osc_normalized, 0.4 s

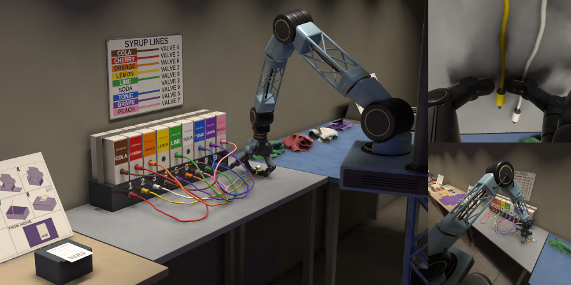R 623 -412 5, 9 -14 -99, 98 -17 12, 15, tips 0 -20 157, 30 124 158, 0 19 160, -30 118 163. Base. Camera -77 2043 781, 34 -91 -24, -94 -35 0

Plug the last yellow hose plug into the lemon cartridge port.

[-0.003, -0.001, 0.005, 0.006, 0.002, 0.003, 0.94, 0.000, 0.033, -0.003, 0.000, 0.000, 0.000, 0.000, -0.042, 0.000, 0.000, 0.023, -0.019, 0.000, 0.000, 0.000]
